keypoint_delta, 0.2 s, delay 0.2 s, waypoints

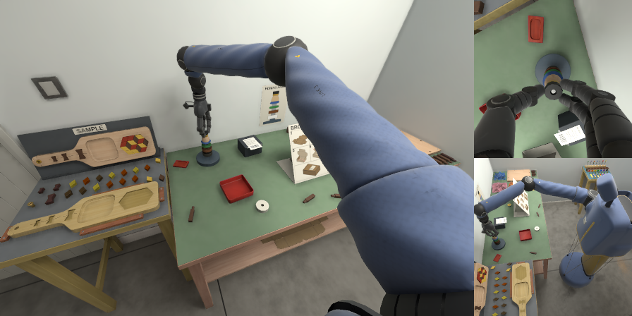R -175 504 844, 1 100 1, 11 -1 99, 26, tips 0 -27 177, 15 22 179, -15 22 179. Base. Head -17 39. Camera 700, 0 63 77, 100 0 0

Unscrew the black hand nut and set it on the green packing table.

R501502500512500517484500482t500508497i500497498m500497498 B500500500 E499495
